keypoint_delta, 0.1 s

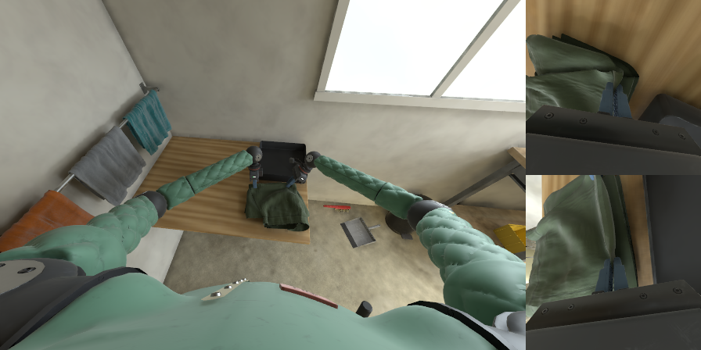R 145 841 582, -57 79 -22, -2 26 97, 4. L -48 843 578, 0 97 -26, -1 26 97, 4. Base. Head 6 52. Camera 1685, 0 79 61, 100 0 0

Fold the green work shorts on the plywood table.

R500502499499503510499500502 L500503498499501512499501503 B500500500
